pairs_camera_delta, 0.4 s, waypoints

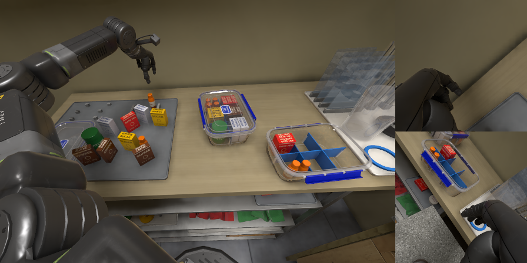R 582 158 250, 4 68 73, -44 -64 62, 96, tips 15 -12 123, 21 106 124, 4 106 125, -13 107 122, -28 104 102. L -202 -243 706, 5 68 73, -11 73 -68, 43, tips 15 -7 125, 16 -86 126, 6 -43 74, -10 -40 66, -22 -39 60. Base. Head 34 43. Camera 1337, -4 -68 -73

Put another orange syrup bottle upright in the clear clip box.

R: thumb thumb_x=+0 thumb_y=+0 thumb_z=+0 index index_x=+0 index_y=+0 index_z=+0 | L: position x=-8 y=+4 z=+14 rotation rx=+0.3 ry=-1.1 rz=-1.1 grip=+1 thumb thumb_x=+0 thumb_y=+1 thumb_z=+0 index index_x=+0 index_y=+0 index_z=+0 middle middle_x=+0 middle_y=+0 middle_z=+0 little little_x=+1 little_y=+0 little_z=+0 | base forward=+0 left=+0 turn_left=+0.0
